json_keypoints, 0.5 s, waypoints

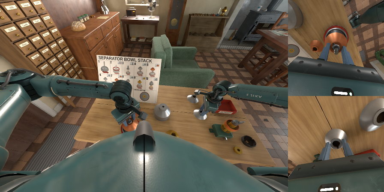R 425 -372 38, -1 -1 -100, 95 -31 0, 37. L 316 73 131, 0 0 -100, -68 73 0, 37. Base. Head 0 50. Camera 106 0 571, 64 0 -77, 0 -100 0
{"right": {"points": [426.0, -370.8, 158.0, 398.4, -362.8, 38.1, 452.4, -380.5, 38.0]}, "left": {"points": [316.7, 73.0, 251.5, 296.9, 93.5, 131.5, 335.7, 51.9, 131.4]}, "base": [0.0, 0.0, 0.000], "head": [0.001, 0.874]}

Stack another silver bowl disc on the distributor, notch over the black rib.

{"right": {"points": [425.6, -370.9, 158.0, 402.5, -364.3, 38.0, 448.1, -379.2, 38.0]}, "left": {"points": [316.4, 73.3, 213.5, 299.8, 90.2, 93.5, 332.2, 55.4, 93.5]}, "base": [-0.2, -0.2, 0.000]}
